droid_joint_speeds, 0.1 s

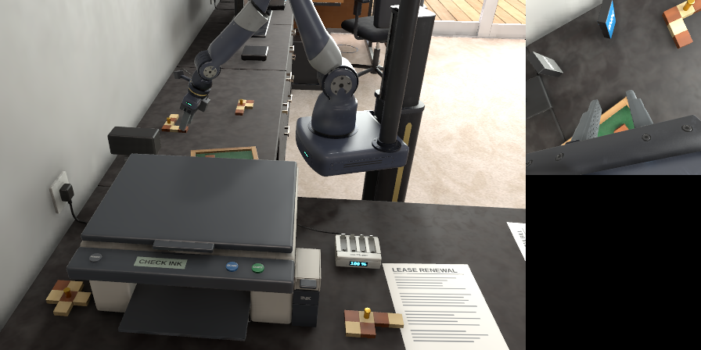R joints 9 36 100 -18 23 33, 535 -102 135, 35 -18 -92, -46 -89 -1, 40. Torso joints 509. Base. Camera 614 1339 855, -19 -82 -54, -97 23 0

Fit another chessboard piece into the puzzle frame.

[0.42, 0.15, -0.28, 0.84, 0.04, -1.47, 0.63, 0.000, 0.000, 0.000, 0.00]
